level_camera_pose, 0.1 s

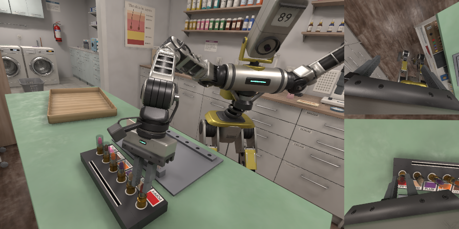R -42 299 311, -11 98 -18, -86 0 52, 21. L 644 93 588, 0 100 0, -100 0 -6, 110. Base. Camera 398, 3 37 93, 100 -9 0
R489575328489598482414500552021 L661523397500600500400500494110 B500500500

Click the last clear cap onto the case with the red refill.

R490576328488597479414500552000
